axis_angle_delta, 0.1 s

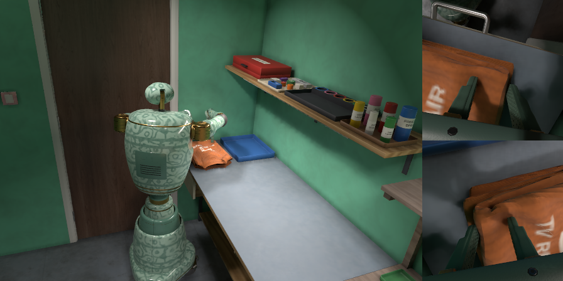R 615 -237 71, -13 -8 -99, -86 -49 16, 42. L 527 -65 71, -14 -7 -99, 86 49 -16, 43. Base. Camera -1637 -507 1107, 90 11 -42, 14 -99 5

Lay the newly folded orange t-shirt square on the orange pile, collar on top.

right position: 0.4 0.1 0.4; rotation: 0.64 -0.77 -0.04 1.4; gripper: 4.4
left position: 0.4 0.2 0.4; rotation: 0.33 -0.94 0.00 1.5; gripper: 4.5
base: 0.0 0.0 0.0
